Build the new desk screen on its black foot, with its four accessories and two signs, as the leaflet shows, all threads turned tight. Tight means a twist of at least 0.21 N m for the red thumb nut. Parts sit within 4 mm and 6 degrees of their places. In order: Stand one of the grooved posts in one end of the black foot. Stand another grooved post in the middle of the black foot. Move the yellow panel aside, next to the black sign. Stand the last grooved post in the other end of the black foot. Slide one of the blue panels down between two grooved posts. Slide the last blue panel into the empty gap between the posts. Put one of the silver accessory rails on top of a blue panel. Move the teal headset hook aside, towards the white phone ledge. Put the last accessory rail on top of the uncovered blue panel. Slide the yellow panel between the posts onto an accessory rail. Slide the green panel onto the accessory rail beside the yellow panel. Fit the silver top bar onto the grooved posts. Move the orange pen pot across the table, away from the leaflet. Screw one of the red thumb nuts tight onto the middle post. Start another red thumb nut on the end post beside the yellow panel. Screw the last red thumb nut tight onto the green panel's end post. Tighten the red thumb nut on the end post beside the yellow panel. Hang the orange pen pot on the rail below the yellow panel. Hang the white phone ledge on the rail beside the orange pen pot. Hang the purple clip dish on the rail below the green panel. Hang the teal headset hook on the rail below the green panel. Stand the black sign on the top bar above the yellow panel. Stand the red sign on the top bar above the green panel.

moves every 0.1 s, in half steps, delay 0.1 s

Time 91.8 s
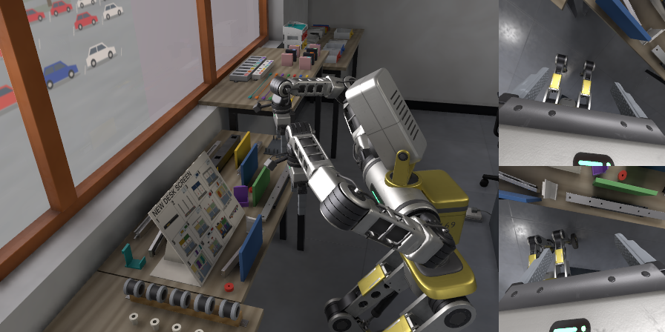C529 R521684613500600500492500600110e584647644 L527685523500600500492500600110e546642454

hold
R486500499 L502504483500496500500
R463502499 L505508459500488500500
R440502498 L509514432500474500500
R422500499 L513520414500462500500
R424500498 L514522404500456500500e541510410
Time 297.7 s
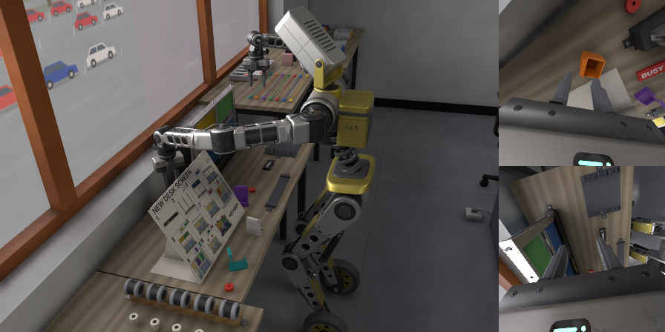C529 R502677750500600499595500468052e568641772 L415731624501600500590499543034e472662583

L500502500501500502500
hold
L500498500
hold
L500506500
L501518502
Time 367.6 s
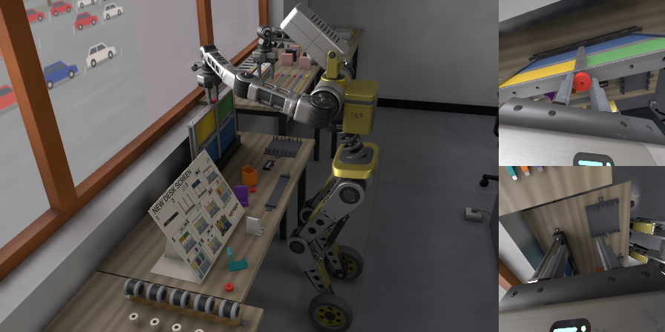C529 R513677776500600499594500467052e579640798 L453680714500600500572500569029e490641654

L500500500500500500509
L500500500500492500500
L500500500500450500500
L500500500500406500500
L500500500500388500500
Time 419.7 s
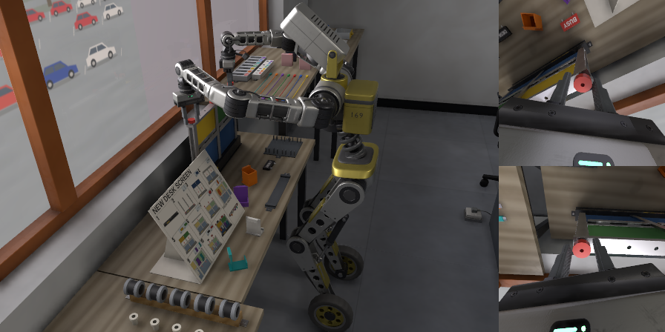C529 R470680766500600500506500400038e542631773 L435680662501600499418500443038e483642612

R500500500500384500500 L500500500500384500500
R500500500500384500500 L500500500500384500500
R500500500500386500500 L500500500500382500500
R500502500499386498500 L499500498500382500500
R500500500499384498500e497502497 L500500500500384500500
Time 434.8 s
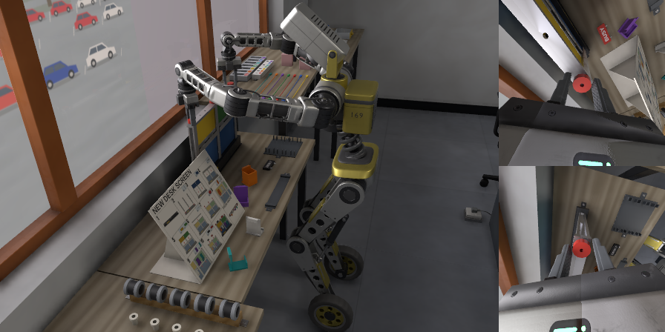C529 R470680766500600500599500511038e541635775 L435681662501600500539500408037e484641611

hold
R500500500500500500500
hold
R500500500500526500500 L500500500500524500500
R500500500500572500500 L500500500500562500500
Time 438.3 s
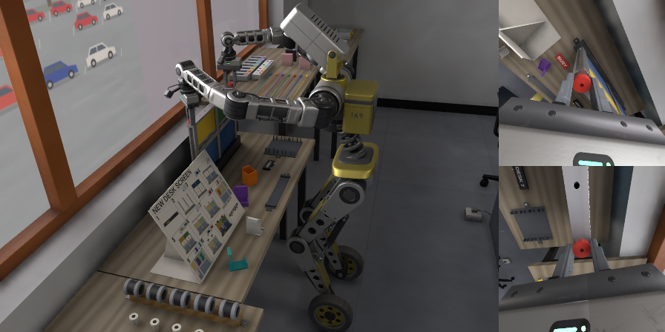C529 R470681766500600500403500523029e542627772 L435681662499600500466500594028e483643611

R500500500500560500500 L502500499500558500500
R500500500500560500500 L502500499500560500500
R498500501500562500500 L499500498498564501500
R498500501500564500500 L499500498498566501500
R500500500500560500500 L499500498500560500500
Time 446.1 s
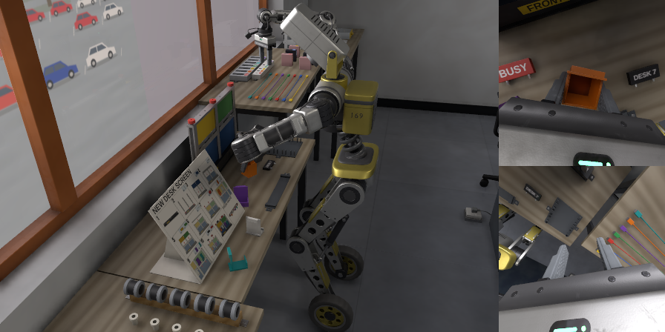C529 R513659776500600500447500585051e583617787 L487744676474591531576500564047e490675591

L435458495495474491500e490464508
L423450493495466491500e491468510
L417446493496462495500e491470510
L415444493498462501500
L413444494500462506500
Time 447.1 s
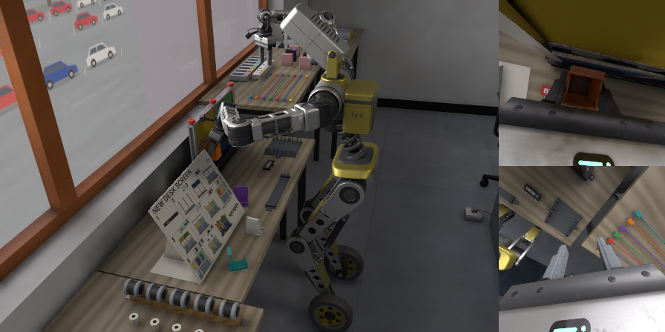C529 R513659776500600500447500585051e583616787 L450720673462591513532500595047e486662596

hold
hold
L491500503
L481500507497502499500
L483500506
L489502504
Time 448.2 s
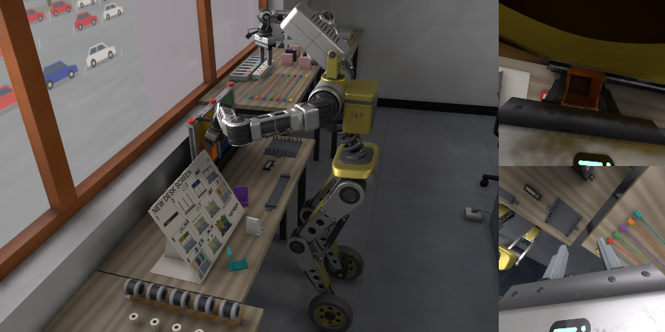C529 R513659776500600500447500585051e583616787 L446722675462592512532501595047e485663598

L500514500
hold
hold
hold
L502506499499500498523
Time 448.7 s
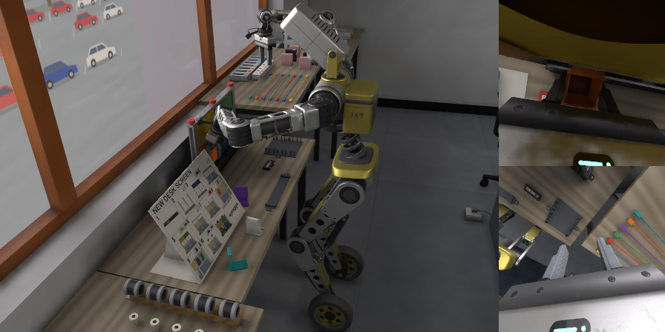C529 R513659776500600500447500585051e583616787 L446724675461591513532500595047e485664598

hold
L499504498
hold
L504484499
L513462495
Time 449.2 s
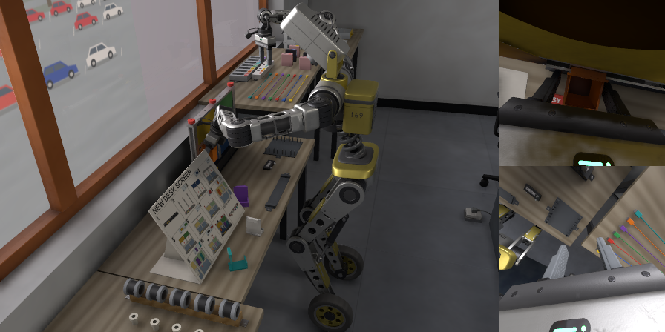C529 R513659776500600500447500585051e583616787 L446725674462592513532500595070e485664598

L521436493
L526414489
L538422474503500497500
L553454452508502493500
L562492436509500490514
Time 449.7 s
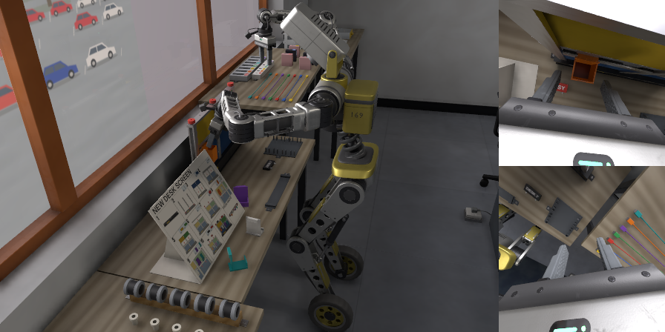C529 R513659777500600500447500585051e583616787 L454707670463592515533498594070e487657593

L564522429507496491500
L564542427499480492500e542510437
L558552423491454493500e527506463
L553554420485438494500
L552556418483434500500
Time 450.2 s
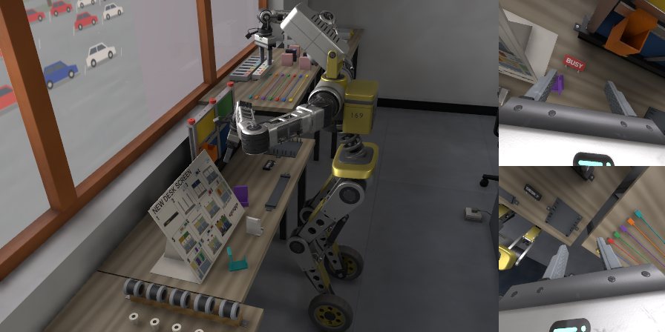C529 R513659776500600500447500585051e583616787 L471715650467594507510496599084e498659575

L549554415483434506500
L548552413482436510500
L546550412481438513500
L543548409481440517500
L542544407482442521500
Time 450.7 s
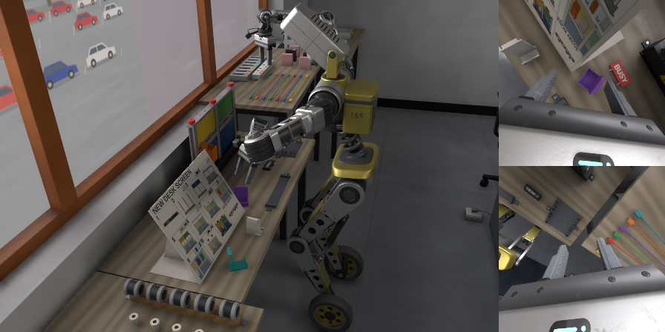C529 R513659776500600500447500585051e583616787 L484730626466589471451510587084e501665572

L541540405483444525500
L539536404482446527500
L535532401483448529500
L529526412488458525500
L521518431493476515500
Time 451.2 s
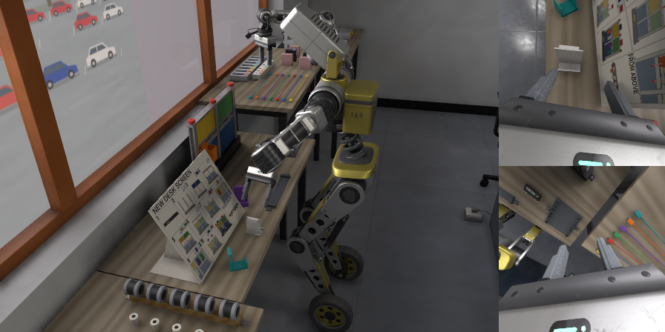C529 R513659776500600500447500585051e583616787 L494740599468574440414503550084e507671567

L513508457496490506500
hold
L501500497
hold
hold
L498516501
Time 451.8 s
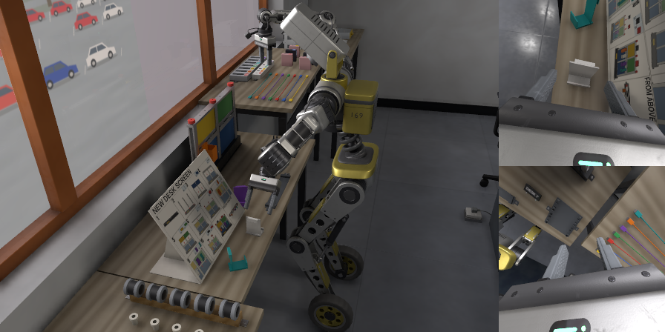C529 R513659776500600500447500585051e583616787 L497741592469571436410501543084e513670562

L496532501503500501500
L496540495
L494542489
L493540486
L490536482e497502503
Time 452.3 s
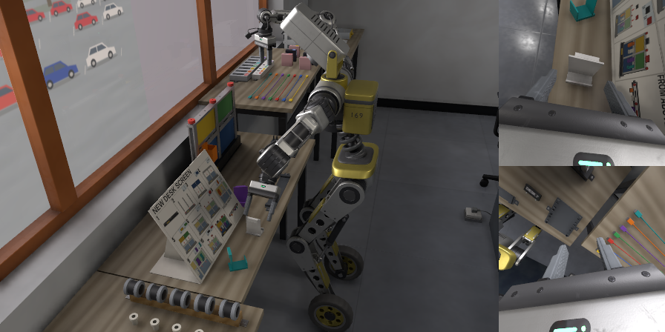C529 R513659776500600500447500585051e583616787 L496749591469571437410500543084e511673564

L491534480e497500503
L489530481
L492524484
L496516489
L498508494
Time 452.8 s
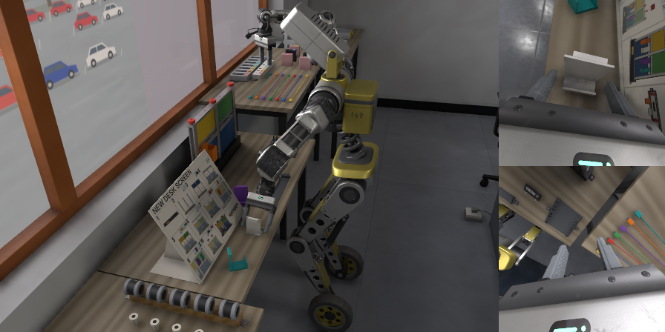C529 R513659776500600500447500585051e583616787 L493758586469571437410500543084e511674564

hold
hold
L500500500500500500468
hold
hold
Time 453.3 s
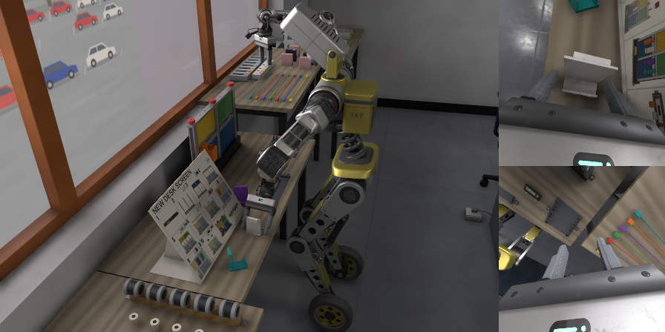C529 R513659776500600500447500585051e583616787 L493759585469571437410500544067e511674564

hold
L500498500
L500488500500500500495
L500476500
L500466500
L500460500
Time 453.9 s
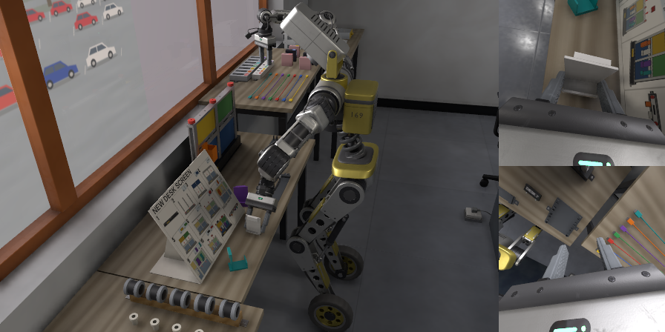C529 R513659776500600500447500585051e583616787 L493757585469571437410500544057e512673563

L500462500
L500470500
L498482501
hold
hold
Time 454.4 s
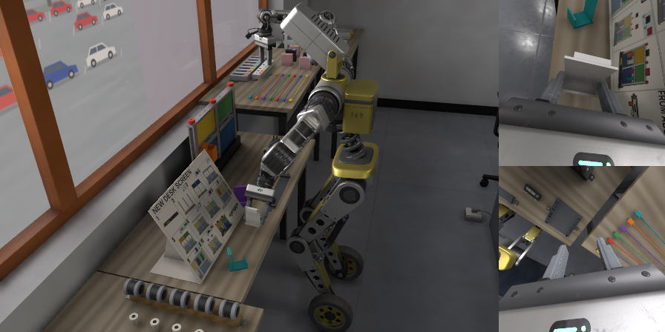C529 R513659776500600500447500585051e583616787 L493748585469571437410500544057e516669560

hold
L498488524499502498500
L492476551499506496500
L489470578497512492500
L489466595497518491500
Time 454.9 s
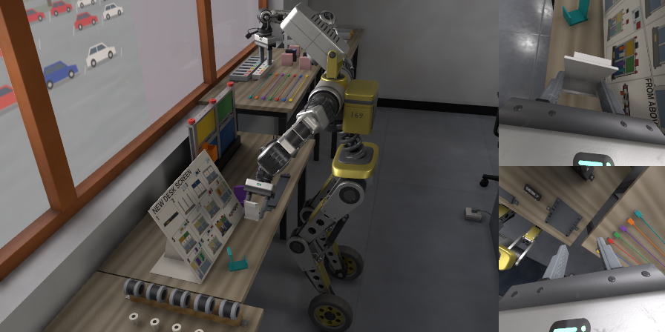C529 R513659776500600500447500585051e583616787 L492745592469571437411502546057e512670563

L485466603501524491500e436514565
L484470607509530495500e434490567
L482474608512536498500e438478572
L483476610513538500500e443472573
L482480612513540502500e450474577
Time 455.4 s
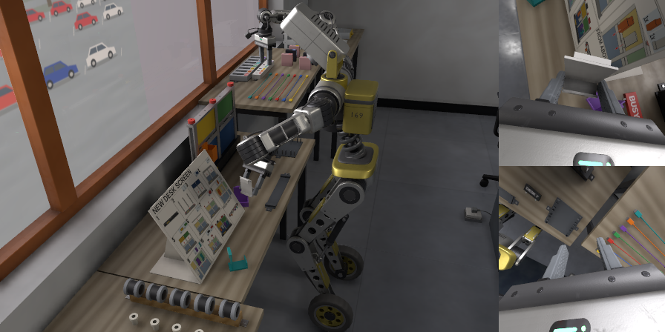C529 R513659776500600500447500585051e583616787 L487736621457576452428503569057e495671580

L479482611512542504500e461482571
L479484611510542505500e470490572
L477484612508542506500
L475486612504544505500
L473486611499544504500
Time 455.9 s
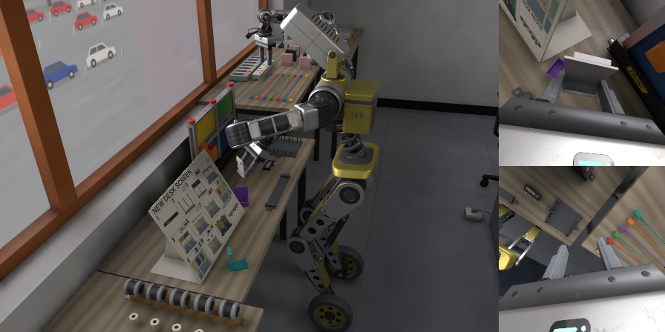C529 R513659776500600500447500585051e583616787 L482731652440577479460494592057e484666601

L468488610495546504500
L463488608492548503500
L458488604491550503500
L449486598489552504500
L437484587494550506500
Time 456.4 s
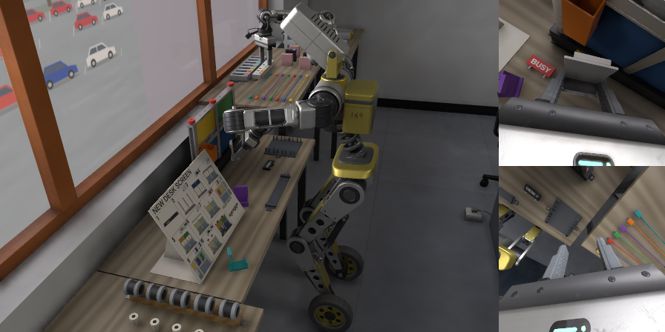C529 R513659776500600500447500585051e583616787 L472728682433575503505500600057e481661618

L426482574500542506500
L432482549504528505500
L447484525508514504500
L469490509
hold
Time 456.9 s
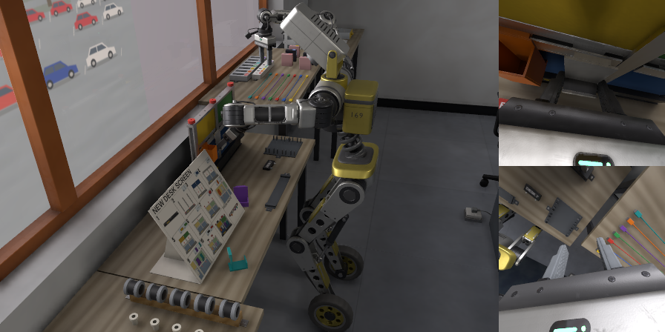C529 R513659776500600500447500585051e583616787 L456724696433571522532500595057e481656619

hold
L499500498
L499500498500500500500
hold
L494500500
L484500501
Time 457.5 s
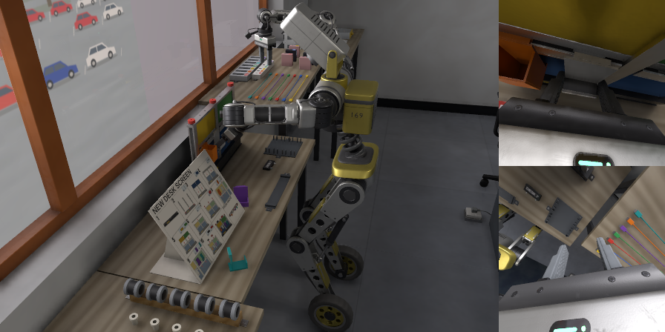C529 R513659776500600500447500585051e583616787 L455723696433571523532500595057e481656619

L480500503
L484500503
L491504503
L496510501
L500514500501502502500
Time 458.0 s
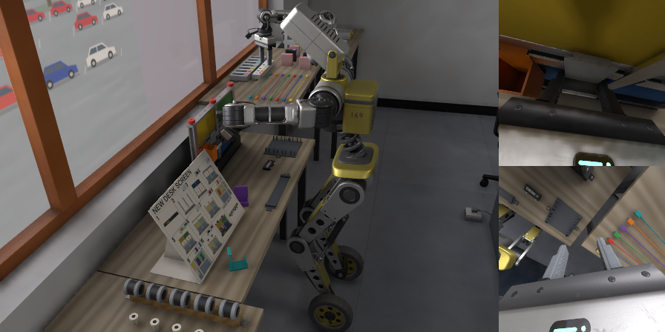C529 R513659776500600500447500585051e583616787 L451724697433571523532500595057e481656619

L500516500
L500516500500500500500
L500516500
L502512499
hold
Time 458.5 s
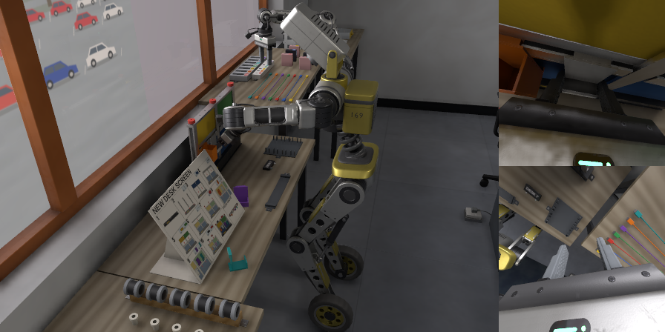C529 R513659776500600500447500585051e583616787 L451728697433570523532500595057e481659619

hold
L500504500499500498523
hold
hold
hold
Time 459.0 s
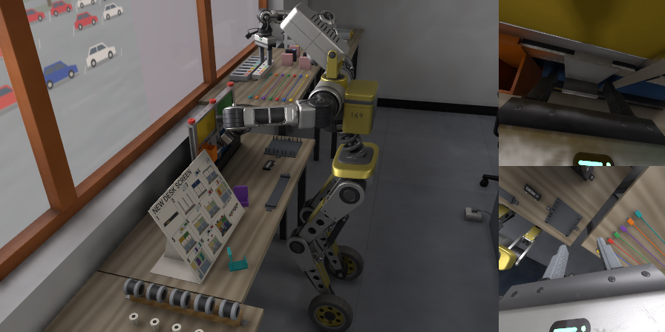C529 R513659776500600500447500585051e583616787 L451729697433571523532500595080e481659620

L504496501
L515478495
L528456490
L544438487
L556432485500496494500
L565442480498492477500
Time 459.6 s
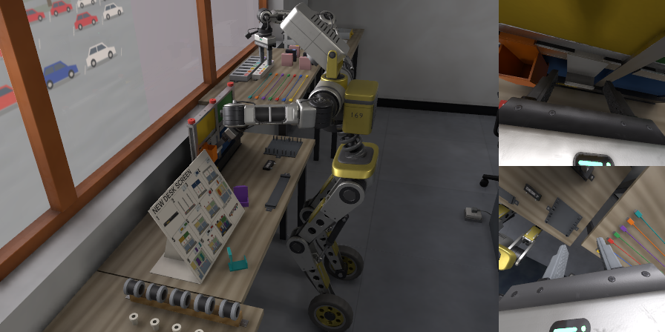C529 R513659776500600500447500585051e583616787 L457720695433571523532500595080e481654617

L570462469497488461460
L569488455494486453460
L562510440492484452460e508490457
L552530425492484452490
L543542415491484456500
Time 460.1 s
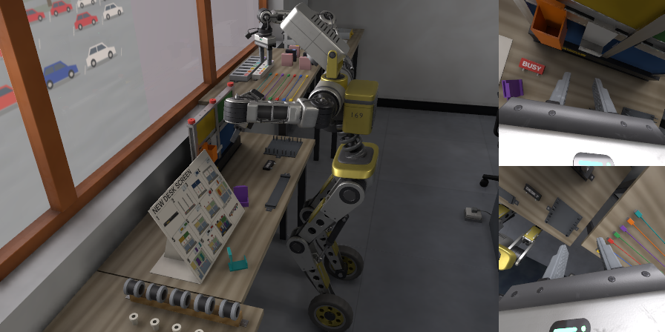C529 R513659776500600500447500585051e583616787 L475712685458590514521494598035e483647609

L532550410491484463500
L522552410493484467500
L513552409492486471500
L502548408491488475500
L496546408493488481500
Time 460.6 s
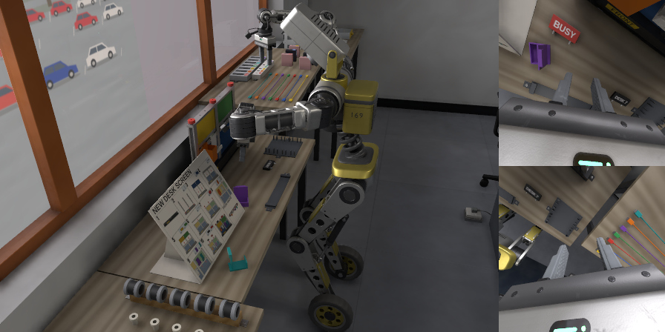C529 R513659776500600500447500585051e583616787 L483725661490599504505497600034e489654589

L491544412495488487500
L488532428
L487522450499496498500e526502466
L491510474
hold
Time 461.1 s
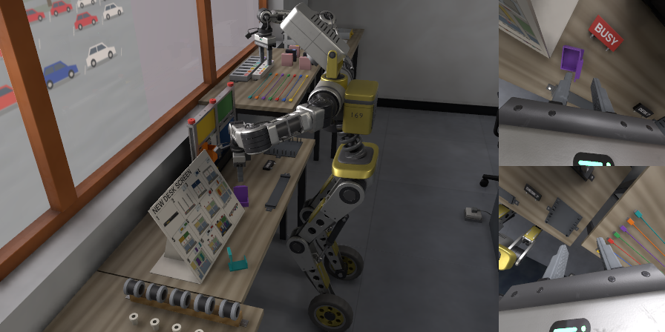C529 R513658776500600500447500585051e583616787 L481735640500600500496500600034e499658574

L500500500
hold
hold
hold
L501514502500502500500
L501528504
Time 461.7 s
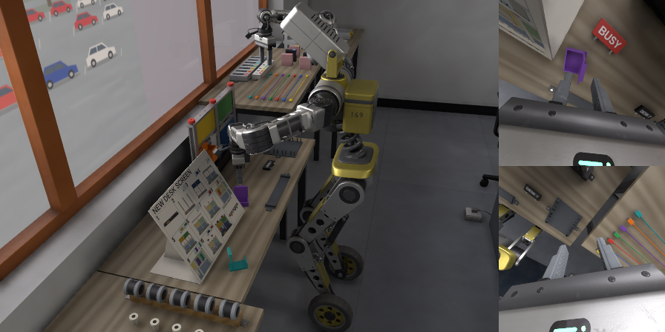C529 R513659776500600500447500585051e583616788 L480736639500600500496500600034e499658573

L501540502
L500542500
L500536500
L500524500
L500512500
